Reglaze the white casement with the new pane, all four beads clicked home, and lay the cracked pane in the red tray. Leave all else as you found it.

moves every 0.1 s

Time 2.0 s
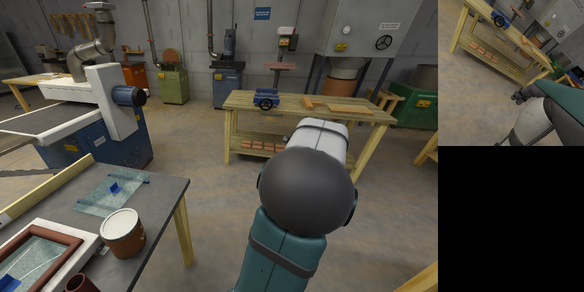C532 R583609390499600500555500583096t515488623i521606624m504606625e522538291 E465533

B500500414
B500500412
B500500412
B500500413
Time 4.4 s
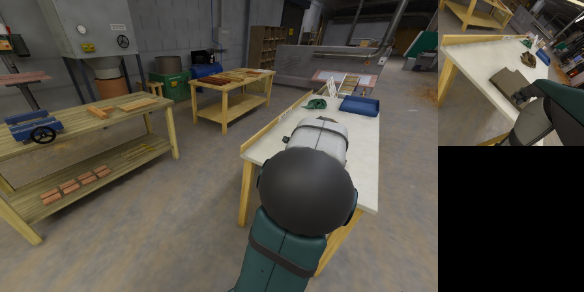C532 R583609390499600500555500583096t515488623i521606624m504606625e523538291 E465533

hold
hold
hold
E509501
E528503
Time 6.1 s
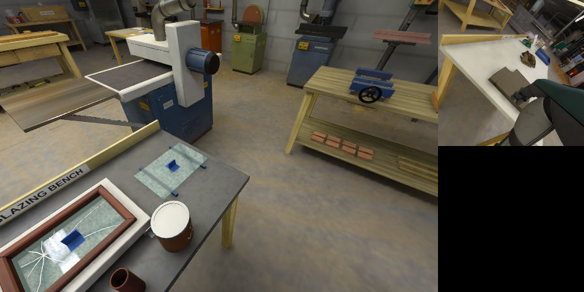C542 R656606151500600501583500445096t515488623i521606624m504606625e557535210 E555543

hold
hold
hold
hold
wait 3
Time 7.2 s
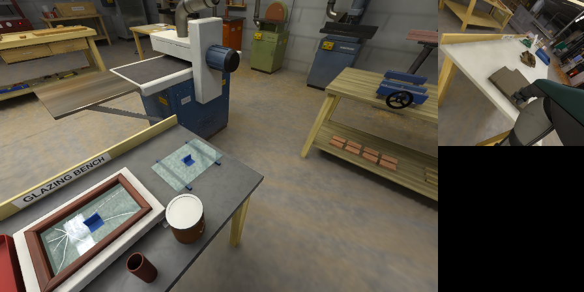C543 R651606141500600501580500440096t515488623i521606624m504606625e555535206 E559543

B469500511
B463500513
B457499515
B450499518
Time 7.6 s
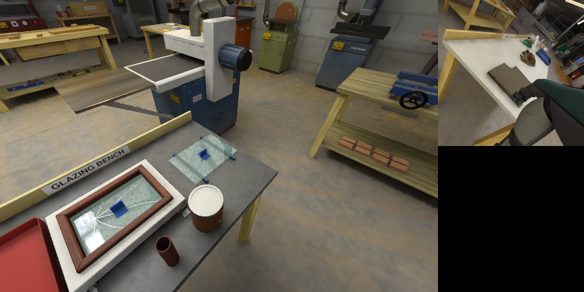C543 R651606141500600501580500440096t515488623i521606624m504606625e555535206 E559543

B445499518
B440499519
R500500501 B437499521
B433499522
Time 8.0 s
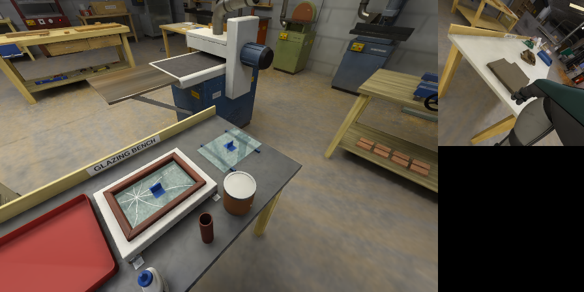C543 R651606142500600501580500440096t515488623i521606624m504606625e556535207 E559543

B430498524
B428498525
B427498524
R501500500 B426498523
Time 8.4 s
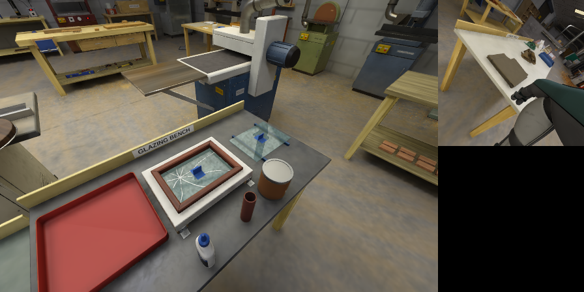C543 R651606142501600501580500440096t515488623i521606624m504606625e555535207 E559543

B426498524
B428498523
B430498523
B432499522
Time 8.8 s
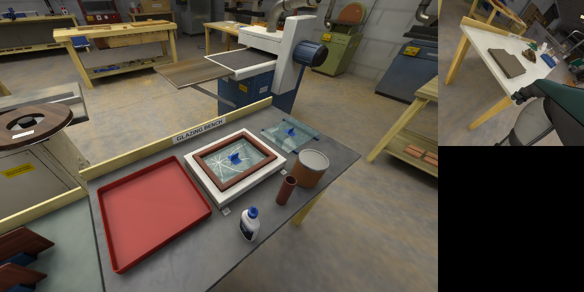C543 R651606142501600501580500440096t515488623i521606624m504606625e556535207 E559543

B435499521
B438499521
B442499520
B448499517
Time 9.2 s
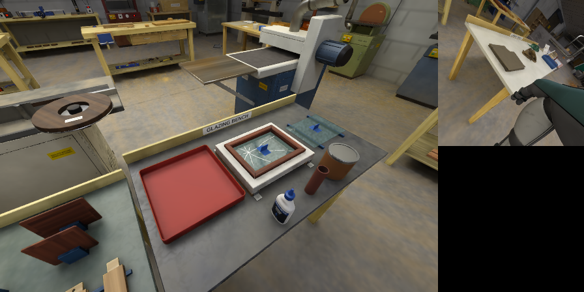C543 R651606142501600501580500440096t515488623i521606624m504606625e556535207 E559543

B454499516
R501500500 B461499513
B467499510
B473500508
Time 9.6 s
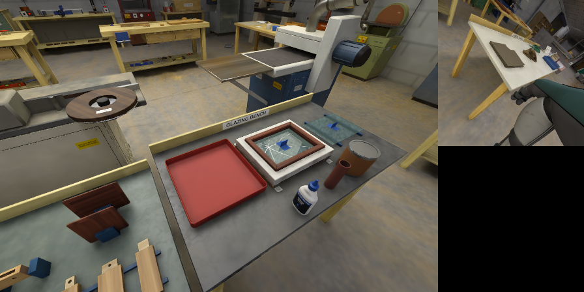C543 R651606142501600501580500440096t515488623i521606624m504606625e556535207 E559543

B480500505
B488500504
hold
hold
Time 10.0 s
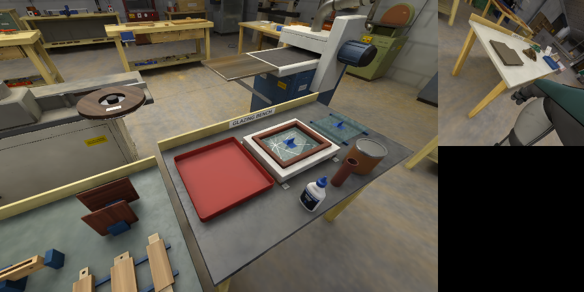C543 R651606142501600501580500440096t515488623i521606624m504606625e556535207 E559543

hold
hold
hold
Rm500499500
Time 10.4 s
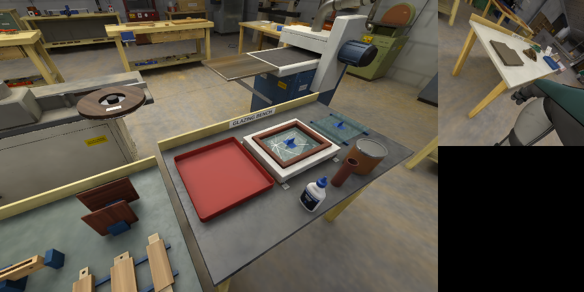C543 R651606142501600501580500440096t515488623i521606624m504606625e556535207 E559543

Ri498500500m500485500
Ri496500500m500453485
Ri495500500m501446465
Rm502460454
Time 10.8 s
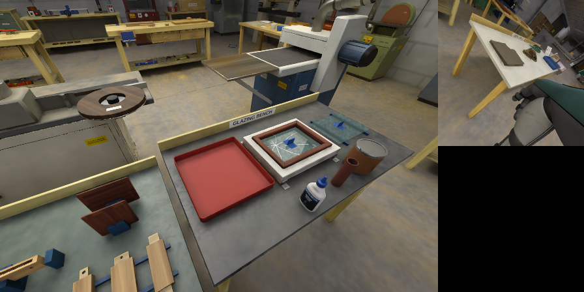C543 R651606142501600501580500440076t515488623i517605624m505553600e556535207 E559543

Ri498500500m502483465
hold
hold
hold
